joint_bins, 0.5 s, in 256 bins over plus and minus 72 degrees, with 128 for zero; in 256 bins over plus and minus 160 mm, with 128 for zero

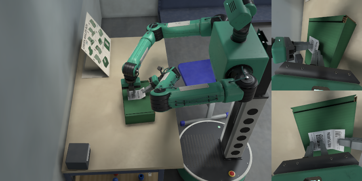R joints 76 17 -84 84 -104 90 -29, 618 -18 95, 0 1 -100, -100 -9 0, 22. L joints 87 7 -117 115 28 -96 34, 535 -27 104, 81 7 -58, -58 -4 -81, 0. Torso joints 684. Base. Camera 593 1193 1441, 0 -68 -74, -100 3 -3

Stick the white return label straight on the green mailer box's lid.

128 128 128 128 128 128 128 50 129 128 129 128 129 128 127 33 128 128 128 128
